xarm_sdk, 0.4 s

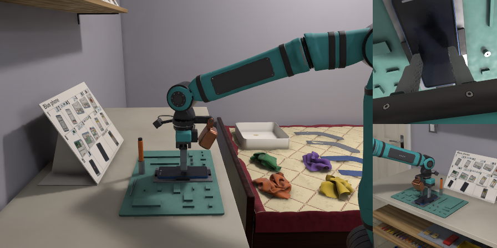R 630 -144 851, 1 0 -100, 9 -100 0, 40. Base. Camera 538 821 1274, 8 -95 -29, -100 -8 -1
arm.set_servo_cartesian([630.2, -144.0, 851.0, -179.9, -0.3, 5.1])
arm.set_gripper_position(309)
base.move(0.0, 0.0, 0.0)

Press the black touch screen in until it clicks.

arm.set_servo_cartesian([596.1, -146.7, 920.1, -179.9, -0.2, 5.2])
arm.set_gripper_position(710)
base.move(-0.2, 0.1, 0.0)
